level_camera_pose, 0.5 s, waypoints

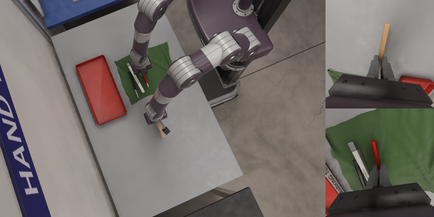R -121 1440 513, -1 100 -1, 92 1 38, 8. L -47 1389 258, 0 100 0, -92 1 -38, 12. Base. Camera 1462, -1 98 22, 100 1 0
R470860378499600499592501538008 L488847314500600500408501462012 B500500500

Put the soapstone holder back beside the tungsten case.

R470861379499600499592501538034 L488847314500600500408501462000
